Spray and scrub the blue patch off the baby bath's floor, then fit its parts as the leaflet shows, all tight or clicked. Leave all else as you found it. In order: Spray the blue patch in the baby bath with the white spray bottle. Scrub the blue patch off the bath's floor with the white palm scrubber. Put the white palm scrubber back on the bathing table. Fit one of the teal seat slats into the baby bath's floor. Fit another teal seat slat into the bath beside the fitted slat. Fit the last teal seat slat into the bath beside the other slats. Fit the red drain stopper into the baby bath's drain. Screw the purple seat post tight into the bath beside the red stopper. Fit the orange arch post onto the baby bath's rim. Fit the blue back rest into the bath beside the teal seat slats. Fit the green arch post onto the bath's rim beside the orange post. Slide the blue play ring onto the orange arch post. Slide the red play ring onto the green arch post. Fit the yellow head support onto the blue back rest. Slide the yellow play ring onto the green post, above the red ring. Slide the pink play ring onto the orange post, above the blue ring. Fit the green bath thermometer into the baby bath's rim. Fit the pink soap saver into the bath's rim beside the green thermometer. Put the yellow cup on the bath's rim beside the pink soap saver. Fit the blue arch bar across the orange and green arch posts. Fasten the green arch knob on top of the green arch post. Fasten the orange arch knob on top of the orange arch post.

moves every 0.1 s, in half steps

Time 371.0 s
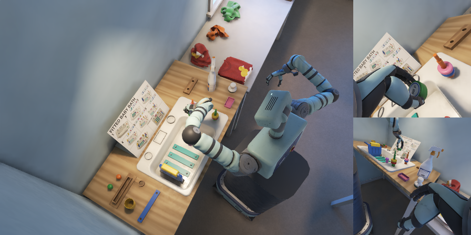C561 R638843492490590458403500523056t513505605i518573605m504573606e711824454 L496837437500600501591500459036t513486605i517437605m503438605e500760364

L421500430500488500500
L419502429498486502500
L421502430498486502500
L421500432500488500500
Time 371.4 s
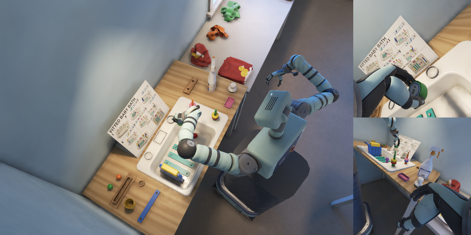C561 R637843492490590458403500523056t513505605i518573605m504573606e710824454 L481837424500600500594500467036t513486605i517437605m503438605e494763348

L421500432500488500500
L421502430500488502500e494510441
L421502430500488502500e499506447
L421500432500486500500e499512449
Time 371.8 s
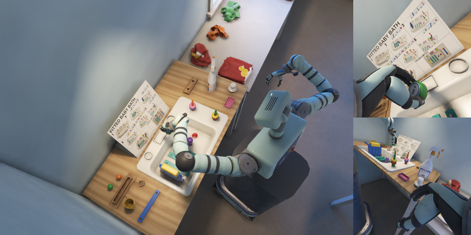C561 R637843492490590458403500523056t513505605i518573605m504573606e710824454 L460837407500600500597500477036t513486605i517437605m503438605e492765333

L421500432500486500500e498518453
L419504431500488502500e499518459
L421512432500488502500e499516467
L422520432500486500500
